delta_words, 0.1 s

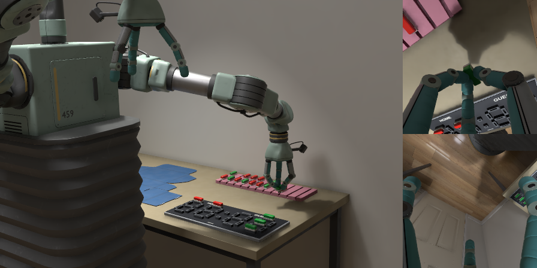R -119 83 1024, 0 100 0, 58 0 81, 142, tips 0 -82 147, 71 41 147, -71 41 147. L 239 516 1586, 1 100 0, 76 -1 -65, 5, tips 0 14 145, 4 -8 142, -6 -8 143. Base. Camera 590, -1 21 98, 100 3 0

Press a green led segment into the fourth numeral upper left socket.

R right 0 tipaway 0 L left 40 down 1 near 69 tipaway 0 open 37t500463471i468524462m534524460
